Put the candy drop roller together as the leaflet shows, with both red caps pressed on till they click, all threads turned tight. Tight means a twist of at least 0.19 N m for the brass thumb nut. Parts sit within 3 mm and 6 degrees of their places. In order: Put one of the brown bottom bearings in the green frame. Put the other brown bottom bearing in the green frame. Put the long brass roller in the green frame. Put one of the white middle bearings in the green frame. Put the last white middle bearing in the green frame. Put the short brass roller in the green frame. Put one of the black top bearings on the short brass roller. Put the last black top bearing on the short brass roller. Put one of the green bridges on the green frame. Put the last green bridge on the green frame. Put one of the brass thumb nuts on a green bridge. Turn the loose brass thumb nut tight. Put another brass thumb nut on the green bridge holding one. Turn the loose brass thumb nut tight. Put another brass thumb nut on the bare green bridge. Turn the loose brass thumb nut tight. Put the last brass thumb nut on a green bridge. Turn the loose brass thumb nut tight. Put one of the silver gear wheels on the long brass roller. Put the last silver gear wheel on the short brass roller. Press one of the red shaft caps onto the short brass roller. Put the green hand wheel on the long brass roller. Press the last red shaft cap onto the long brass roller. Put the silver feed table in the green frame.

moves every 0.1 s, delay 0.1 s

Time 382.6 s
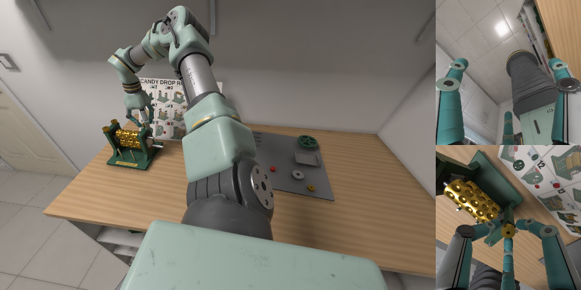C542 R423604398500600500598500519033t500476647i521512647m479512647e481519365 L394537245500600500518500598142t500582647i571459647m429459647e415497180 E420542

R501498498500420501500
R501498498500420501500
R501497498500420500500
R502498499501420500500
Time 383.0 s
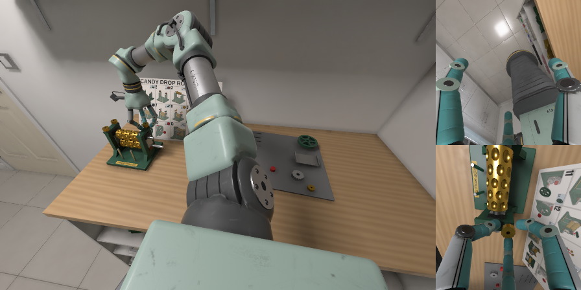C542 R423604398499600499547501588033t500476647i521512647m479512647e483521366 L394537245500600500518500598142t500582647i571459647m429459647e415497180 E420542

R501498498501434500500t500509500i493496500m507496500
R502498498500458500500t500503499i498499499m502499499
R502498498500482500500t500508497i491495496m510495496
R502498499500497500500t500501500i496498500m504497500
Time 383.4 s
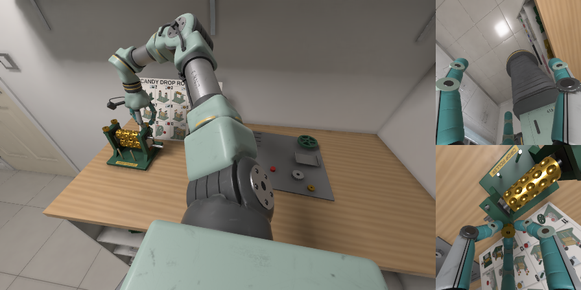C542 R423604398499600499481501598024t500480647i518510646m482510646e483522367 L394537245500600500518500598142t500582647i571459647m429459647e415497180 E420542

R501498498500515500500t500499501i501501501m500500501e498504501
R501498498500539500500t500504498i494497497m504497498
R501499498500561500500t500511494i487492492m512493492
R501499498500574500500t500508496i490494494m509494494
